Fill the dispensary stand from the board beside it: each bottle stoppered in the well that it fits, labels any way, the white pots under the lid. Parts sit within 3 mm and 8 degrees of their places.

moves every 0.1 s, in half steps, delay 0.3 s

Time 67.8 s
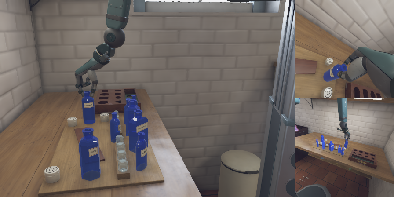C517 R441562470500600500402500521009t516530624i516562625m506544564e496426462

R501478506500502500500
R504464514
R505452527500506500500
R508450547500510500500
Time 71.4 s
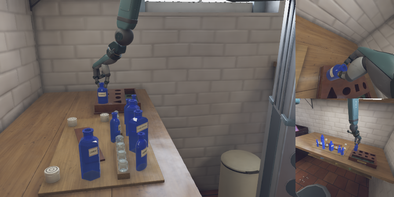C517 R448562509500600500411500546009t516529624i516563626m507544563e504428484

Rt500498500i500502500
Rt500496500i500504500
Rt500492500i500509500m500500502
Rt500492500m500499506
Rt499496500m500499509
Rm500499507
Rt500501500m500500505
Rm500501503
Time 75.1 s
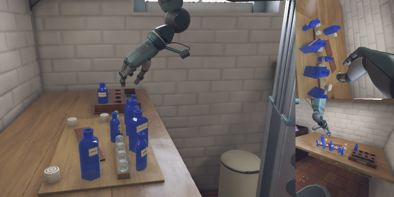C517 R486544435466586538426500433021t515522624i515572625m507544574e498412434

R533526442506470510500
R527534453505476509500
R522538463501482506500
R514534477500488504500
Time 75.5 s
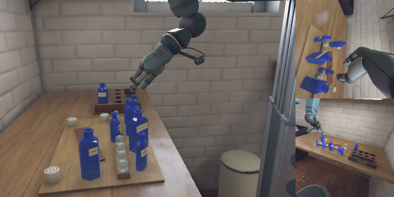C517 R493545421450580533445500417021t515522624i515572625m507544574e500419419

R509524488501494502500
R503512493
R501504497
R500500500500500500500
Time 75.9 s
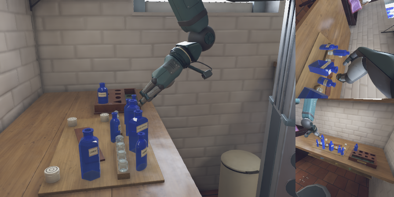C517 R498553413442577528457500410021t515522624i515572625m507544574e501431410

hold
R498502501
R489518502500502500500
R480532505500504500500
R475536509500506500500
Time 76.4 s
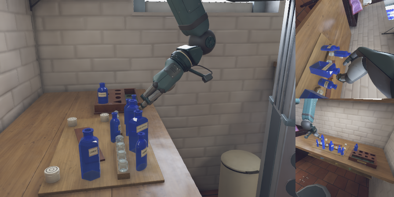C517 R498554412442576527458500409021t515522624i515572625m507544574e502432409

R477530509500506500500
R487518506
hold
hold
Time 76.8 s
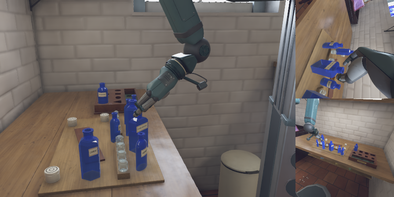C517 R494560413442576529456500410021t515522624i515572625m507544574e501437411

hold
Rt500505500i500496500
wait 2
Rt500504500i500496500
Rt500504500
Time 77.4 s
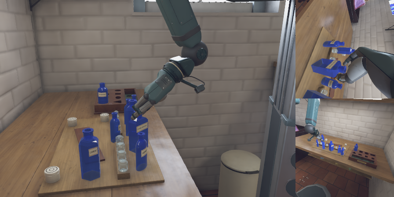C517 R492562414443576529454500411020t515522624i515571625m507544574e500438412

Ri500496500
Rt500504500i500496500
Rt500499500
Rt500501500i500499500
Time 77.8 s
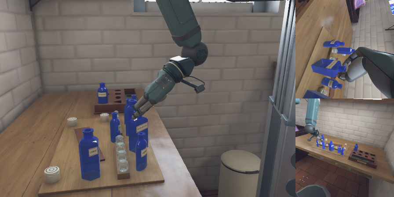C517 R492562414443576529454500411012t515528624i515566625m507544574e500438412

Rt500505499i501497499m500500498
Rm500500497
Rt500506498i500496499m500500497
Rt500505499i500496499m500500497
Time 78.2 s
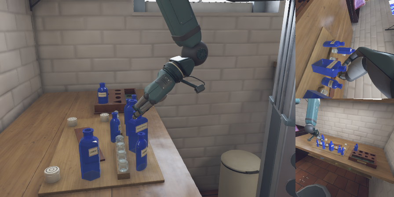C517 R492562414443576529454500411011t515528625i515564625m507544574e500438412

Rm500500497
Rm500500497
R500494500
R500484500
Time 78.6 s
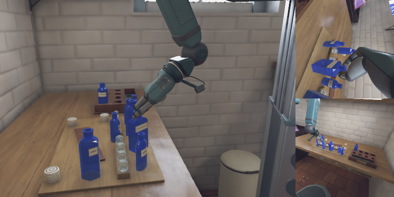C517 R492562414443576529454500411009t515530624i515564625m507544570e500438412

R500466500
R501444502
R499422506499502498500
R496406512499506498500
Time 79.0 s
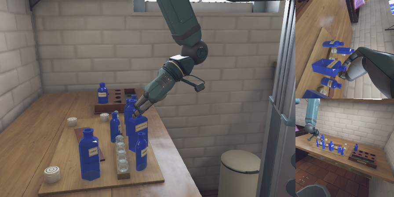C517 R492561414443576529454500411009t515530624i515564625m507544568e500437412

R491404524498510497500
R487412536497516495500
R481426549495524491500
R476442560492530491500
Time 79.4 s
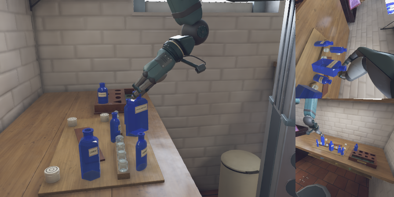C517 R492548415444577530453500412009t515530624i515564625m507544568e501420414

R474460568492532491500
R474476572492534491500
R472488573491534489500
R472494573489534490500
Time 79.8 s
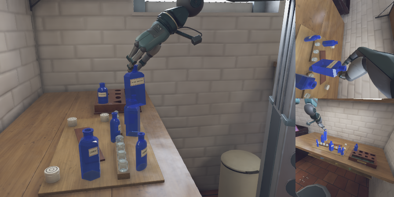C517 R489529425454582535439500421009t515530624i515564625m507544568e505399425

R473498575490536492500
R473498575489534493500
R473498575489534493500
R473498575487534494500
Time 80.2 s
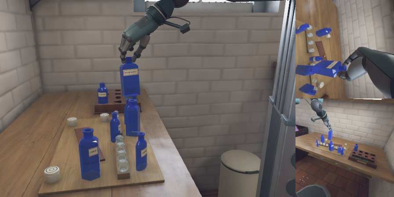C517 R484526438468586539423500436009t515530624i515564625m507544568e507391439

R473498575488534496500
R474500577488534496500
R477500577486534497500
R477498577486536497500
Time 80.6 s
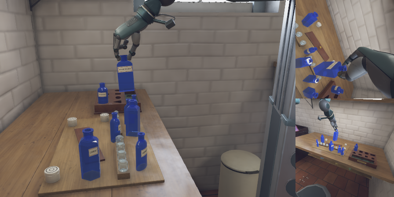C517 R479526454483591537409500459009t515530624i515564625m507544568e509388451

R475498578486534499500
R474500577486534499500
R477500577486534499500
R478500579487534501500
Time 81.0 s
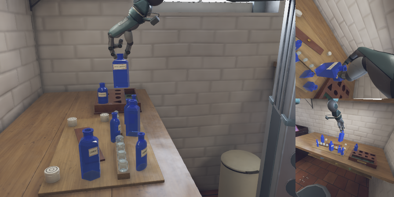C517 R473526471496596529401500487009t515530624i515564625m507544568e511387461

R477500580486534504500
R477500580486534504500
R478498582486534504500
R478498582487534506500
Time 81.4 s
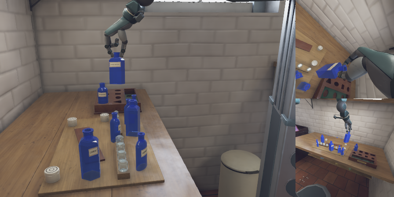C517 R468527487503598518401500513009t515530624i515564625m507544568e513388471

R479500581487534506500
R479500581488534507500
R479500584486534508500
R477500585487534510500
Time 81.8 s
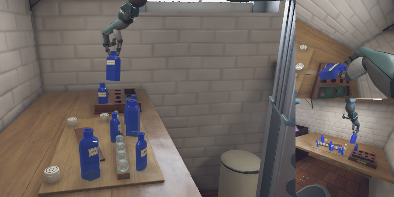C517 R463527504503600507408500538009t515530624i515564625m507544568e515391479

R478500586488534512500
R479500588488532512500
R477502589488532512500
R476506590490532513500
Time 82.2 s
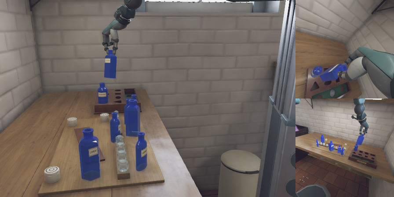C517 R457527521497600496421500561009t515530624i515564625m507544568e517396487

R478516591491532515500
R479526588491530515500
R481542580492526514500
R484560569496522512500
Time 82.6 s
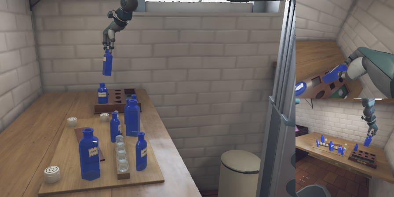C517 R452528540487599489438501578009t515530624i515564625m507544568e518404494

R488570552496516509500
R493570535498510508500
R496556521500506504500
R499538510
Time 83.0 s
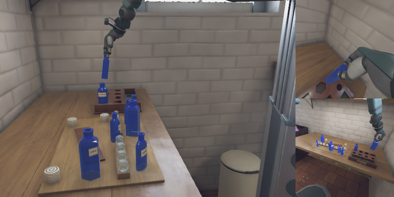C517 R446537557475596487455501589009t515530624i515564625m507544568e517420501

R501520502501502502500
R502508499t502505499
hold
hold
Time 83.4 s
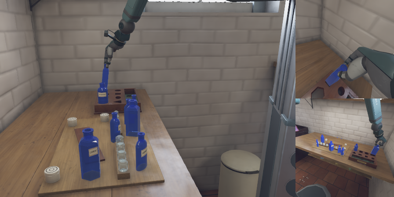C517 R445549562472595487460501592009t515530624i515564625m507544568e517435504

hold
hold
R498500501502496499500
R497500502502494496500
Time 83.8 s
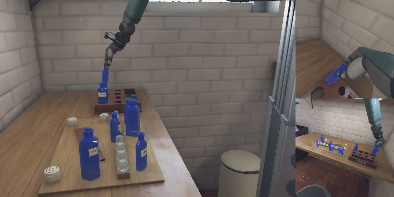C517 R445550562471595487461500592009t516530624i515564625m507544568e517436504

R497500502503492493500
R497500502504490491500
R497502502503490493500
R497500502504492495500t500504499
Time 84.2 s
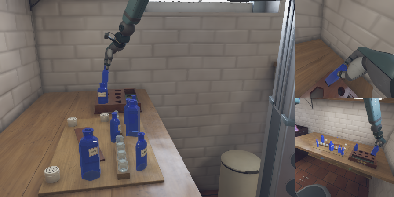C517 R445551562472595487459500591009t516530624i515564625m507544568e517436504

hold
hold
R499500498
R496500498
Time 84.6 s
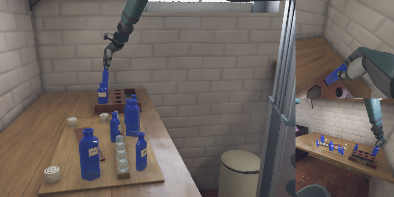C517 R444551563478597488452500588009t516530624i515564625m507544568e517438503

R496502498
R497502499
R500506500
R503510501
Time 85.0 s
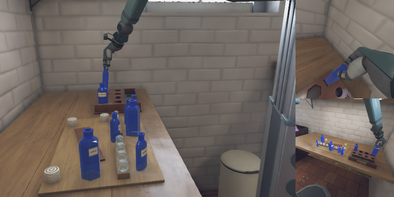C517 R444551563479597488452500588009t516530624i515564625m507544568e517438503

R504512502
R502510503
R500510500
R499510498
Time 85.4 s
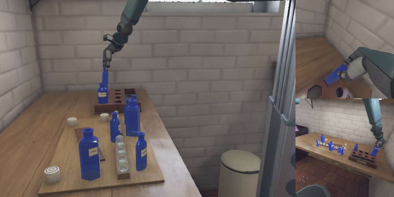C517 R444553563479597488452500588009t516530624i515564625m507544568e517440503

R495510496t499504499
R493508497
R496504498
R499502498500500500500
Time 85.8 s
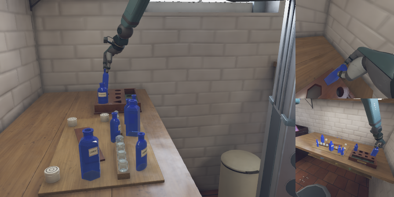C517 R444555563479597488452500588009t516530624i515564625m507544568e517442503

hold
hold
hold
R495508491500498500500
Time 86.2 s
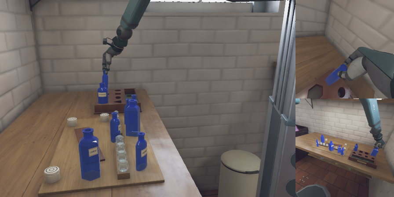C517 R443557562478597488452500588009t515530624i515564625m507544568e517444503

R489516486500496500500
R491518489
R497516495
R499514498
R499508498
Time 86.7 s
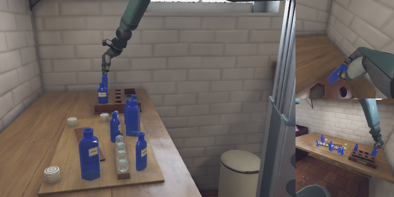C517 R442558561479597488451500587009t515530624i515564625m507544568e517446502

R499504498
hold
hold
Rt500503499i501497499
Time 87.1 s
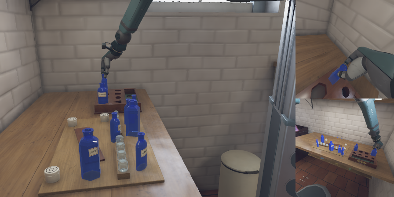C517 R442561560479597488450500587009t515530624i515564625m507544568e517450501

Rt500501500i500499500
Rt500499500i500501500
Rt500497500i500503500
Rt500495500i500505500
Rt500492500i500508500m500500502
Rt500494500i500505500m500499504
Rm500500505
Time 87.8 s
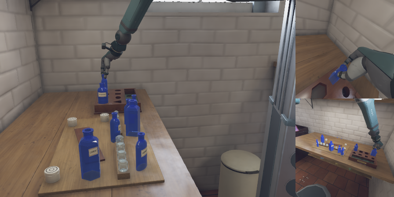C517 R441562560479597488450500587011t515529625i515565625m507544568e517450501

Rm500500504
hold
Rm499500502
hold
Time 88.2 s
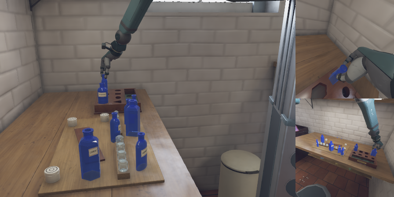C517 R441561560479597488450500587021t515521625i515572625m507543571e517450501

hold
R502490499
R502478496
R502460487500498500500
R501444476501496497500
R503440456501492497500
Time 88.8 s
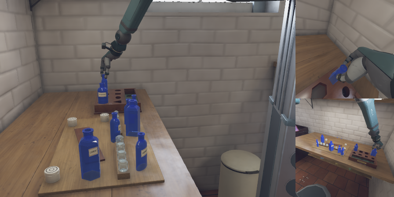C517 R442561560479597488450500587022t515521625i515572625m506544574e517449501

R507446435501488497500
R509460415502486496500
R509476400502482496500
R511490395501480494500
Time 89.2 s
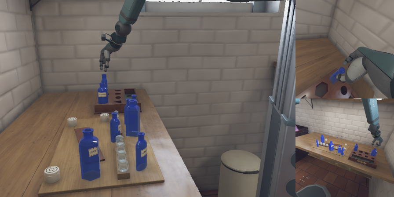C517 R442550555480597488448500585022t515521625i515572625m506544574e515434501

R510496390501480494500
R511498388502478496500
R510498386502478496500
R508498387502476496500
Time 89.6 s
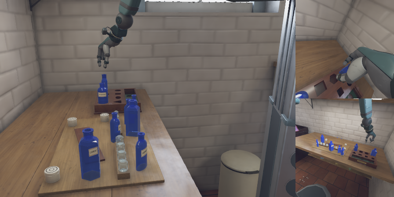C517 R445544535484598488437499578022t515521625i515572625m506544574e512419494

R509498389502476496500
R511498388502476496500
R510498386502474496500
R510498386502472496500
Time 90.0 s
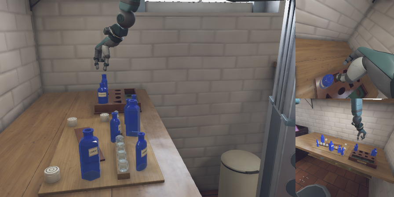C517 R448544511489599488425499566022t515521625i515572625m506544574e508411485

R510498386503472498500
R510498386503472498500
R511498388503472498500
R510498386503470498500
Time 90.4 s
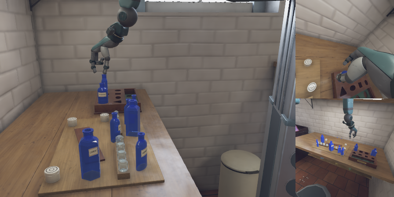C517 R451543488493599489414500551022t515521625i515572625m506544574e504407473

R511498385503470498500
R511498385503468498500
R511498385504468500500
R512498387504468500500
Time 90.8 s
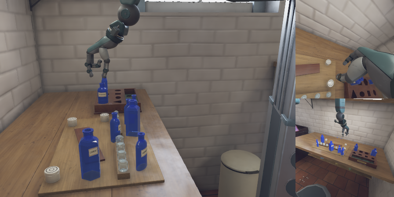C517 R453543464497600491405500531022t515521625i515572625m506544574e501405460

R512498387504468500500
R513496384504468500500
R513496384504468500500
R514498386504468500500
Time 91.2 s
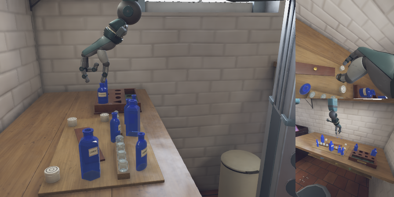C517 R456542440499600495400500507022t515521625i515572625m506544574e500403445

R514498386503468501500
R514500386504468502500
R515504387504468502500
R513514396503472501500
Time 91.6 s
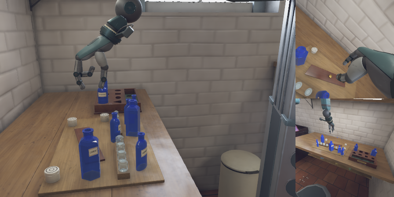C517 R459542417500600499402500482022t515521625i515572625m506544574e502403429

R512524406503476501500
R511534425501482502500
R508540448501486502500
R506534468
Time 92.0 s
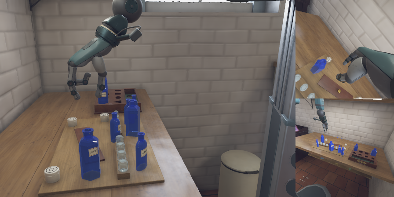C517 R461543394499600502408500460022t515521625i515572625m506544574e505405415

R504524483500496500500
R503512493
hold
hold
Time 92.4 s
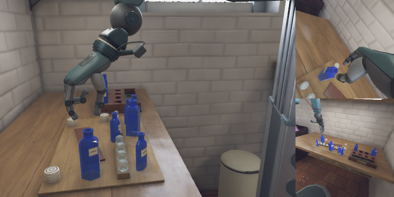C517 R463551382498600503413500451022t515521625i515572625m506544574e506412408

hold
R502520499
R502542499500498500500
R502548499
R501540502
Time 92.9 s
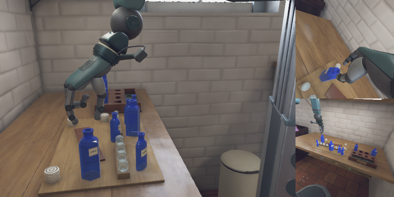C517 R463552381498600503413500450022t515521625i515572625m506544574e506414407

R501522502
hold
R500500500
hold
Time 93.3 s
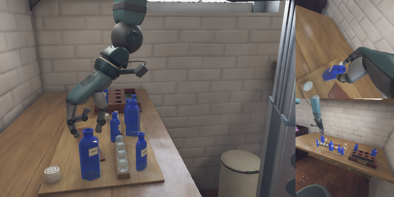C517 R463561381498600504414500449022t515521625i515572625m506544574e504422406

Rt500506500i500496500
hold
Ri500496500
Rt500505500i500496500
Rt500504500i500496500
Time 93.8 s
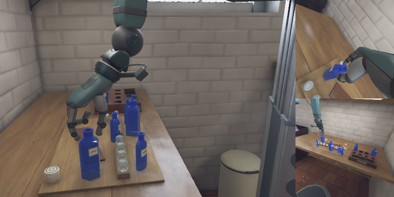C517 R464562381498600503414500449021t515522625i515572625m506544574e504423406

Rt500505500i500496500
Rt500505500i500496500
Rt500501500i500499500
Rt500505498i500495498m500500499
